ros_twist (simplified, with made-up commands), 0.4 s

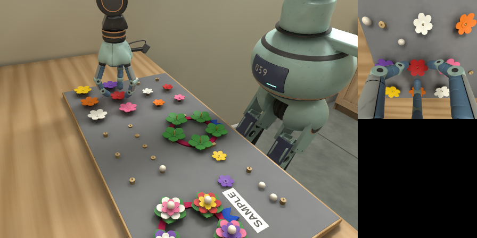R 535 -131 50, 1 0 -100, 49 87 0, 46, tips 0 -29 147, 27 16 146, -28 16 147. Base. Camera 752 558 437, -44 -70 -56, -86 50 5

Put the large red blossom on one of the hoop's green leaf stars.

twist: {linear: {x: 0.000, y: 0.000, z: -0.009}, angular: {x: 0.00, y: 0.00, z: 0.00}}
gripper: {position: 0.031}
thumb: {thumb_x: 0.000, thumb_y: 0.019, thumb_z: 0.000}
index: {index_x: -0.009, index_y: -0.005, index_z: 0.000}
middle: {middle_x: 0.012, middle_y: -0.009, middle_z: 0.000}
cmd_vel: {linear: {x: 0.000, y: 0.000}, angular: {z: 0.000}}
